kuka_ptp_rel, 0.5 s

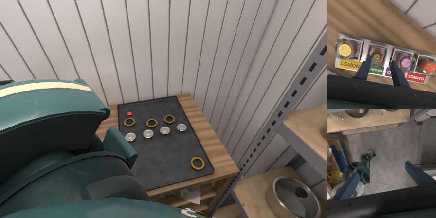R joints 76 140 -42 135 -54 108 -155, 112 -427 437, 0 0 -100, -34 -94 0, 110. L joints 101 130 -118 59 -92 56 19, -47 805 126, 1 26 -97, 100 -7 -1, 45. Torso joints 499. Base. Head 50 42. Camera 83 64 634, 48 57 -67, 77 -64 0

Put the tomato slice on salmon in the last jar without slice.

R: PTP_REL {A1 0.31, A2 0.15, A3 -0.66, A4 0.35, A5 -0.40, A6 -0.29, A7 -0.12}
L: PTP_REL {A1 -2.73, A2 -4.59, A3 0.86, A4 15.08, A5 -7.27, A6 1.44, A7 18.88}
L: GRIP(46.0)
SET_torso({t1 2.7})
